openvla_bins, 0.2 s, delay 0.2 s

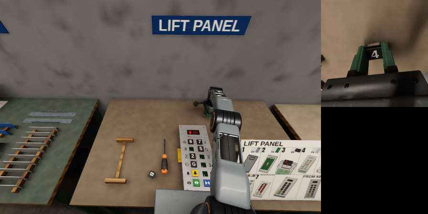R 325 46 976, 0 69 72, -16 -71 68, 29. Base. Camera 758, 0 -70 -72

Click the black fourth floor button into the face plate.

124 118 108 127 136 136 0 128 128 128
